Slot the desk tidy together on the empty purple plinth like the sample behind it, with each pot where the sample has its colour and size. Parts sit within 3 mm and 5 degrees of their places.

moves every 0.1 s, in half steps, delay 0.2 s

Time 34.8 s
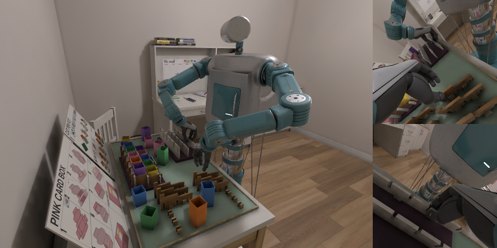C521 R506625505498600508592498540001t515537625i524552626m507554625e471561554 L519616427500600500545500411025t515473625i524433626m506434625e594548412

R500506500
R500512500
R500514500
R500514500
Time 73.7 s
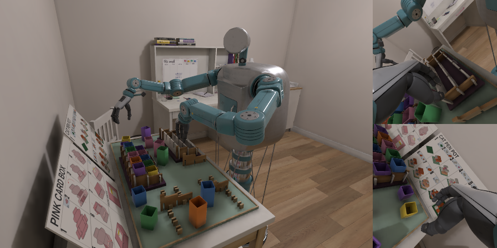C521 R410601519500600500437500422062t515508624i524585625m507585625e484564575 L499607473499600502544503410024t515473625i524433625m507433625e553560397

L556504383
L556504383
L556504383
L555506384496500498500
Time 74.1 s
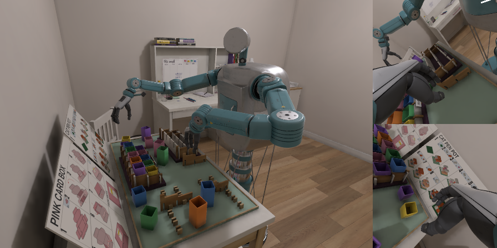C521 R410601519500600500437500422062t515508624i524585625m507585625e484564575 L510608448499600502544502410025t515473625i524433625m507433625e576555387

L555510384
L552514391
L547520401
L532528433
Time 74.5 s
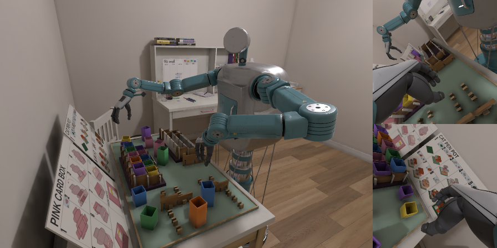C521 R410601519500600500437500422062t515508624i524585625m507585625e484564575 L522610424500600501545501411025t515473625i524433625m507433625e596549385

L515532466
L505524489
hold
hold
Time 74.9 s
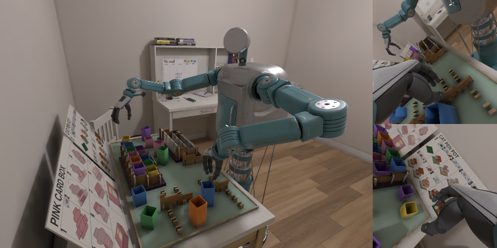C521 R410601519500600500437500422062t515508624i524585625m507585625e484564575 L528615411500600501544501410025t515473625i524433625m507433625e603546386

hold
hold
L500524500t500496500i500502500m500503500
L500550500t500494500i500505500m500505500
R500500500 L500554500t500494500m500505500
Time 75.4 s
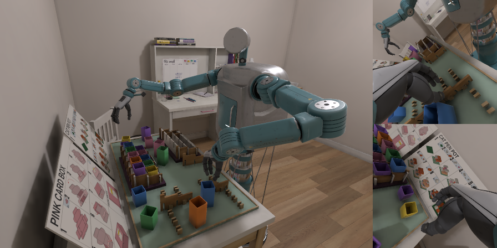C521 R410601519500600500437500422062t515508624i524585625m507585625e484564575 L528616411500600500544500410025t515473625i524433625m507433625e603547386

L500540500t500495500i500505500m500505500
L500520500498500501500t500495500i500505500m500505500
Lt500495500i500505500m500505500
Lt500495500i500505500m500506500
